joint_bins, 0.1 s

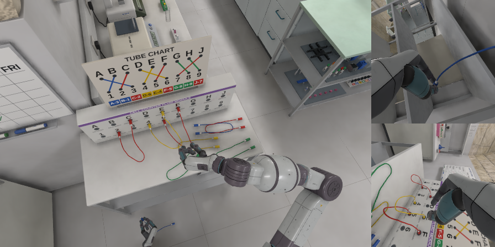R joints 164 52 -75 119 86 -55 -29, 733 -59 1105, 87 4 -50, -2 100 5, 8, tips 21 38 153, 23 78 155, 9 55 92. L joints 36 65 -55 119 98 49 -134, 569 308 337, 90 39 -21, -41 91 -6, 0, tips 21 -44 153, 24 -73 155, 9 -56 81. Torso joints 92. Base. Camera 427 47 2002, 42 -13 -90, -29 -96 0

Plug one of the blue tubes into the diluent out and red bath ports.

123 129 127 130 124 130 129 17 128 128 128 128 128 128 128 128 128 126 127 130 127 128 126 128 0 128 128 128 128 128 128 128 128 128 135 128 128 128
